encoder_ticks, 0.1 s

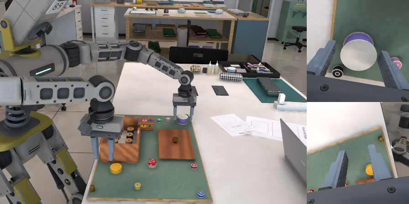R joints 113 36 -111 97 -73 81 -50, 459 -153 203, 0 0 -100, -96 -29 0, 34. L joints 89 57 -116 57 105 -68 -68, 495 494 40, 0 0 -100, -91 -41 0, 68. Torso joints 359. Base. Camera 866 -744 693, -36 84 -41, 91 41 3
3330,2453,783,3154,1221,2966,1479,34,3064,2694,732,2694,3238,1272,1271,68,359,0,0,2048

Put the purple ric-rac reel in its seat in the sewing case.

3330,2453,783,3154,1221,2966,1479,34,3062,2695,734,2692,3243,1272,1267,46,359,0,0,2048
